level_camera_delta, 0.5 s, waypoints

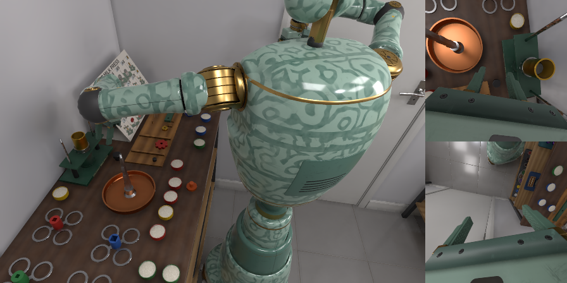R 345 491 1076, 0 100 0, -96 0 -28, 110. L -389 716 793, -19 93 -30, -85 -1 53, 46. Base. Camera 892, 3 67 74, 100 -4 0

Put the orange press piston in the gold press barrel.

R500500500500500500500 L690557452511467494493 B500500500
